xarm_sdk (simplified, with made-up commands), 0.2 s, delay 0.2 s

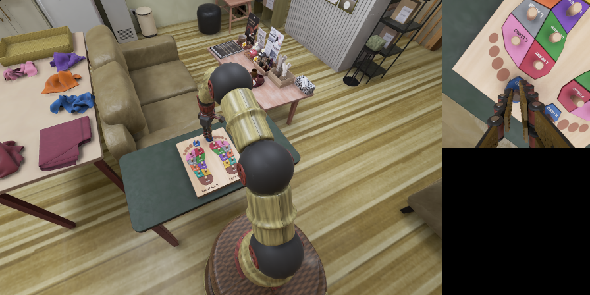R 680 -138 63, 0 0 -100, -62 78 0, 10. Base. Camera 42 154 967, 48 -28 -83, -50 -87 0
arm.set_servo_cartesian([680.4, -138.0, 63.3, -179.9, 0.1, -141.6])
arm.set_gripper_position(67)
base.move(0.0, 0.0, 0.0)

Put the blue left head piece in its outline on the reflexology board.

arm.set_servo_cartesian([680.6, -138.4, 55.7, -180.0, 0.1, -141.6])
arm.set_gripper_position(43)
base.move(0.0, 0.2, 0.0)
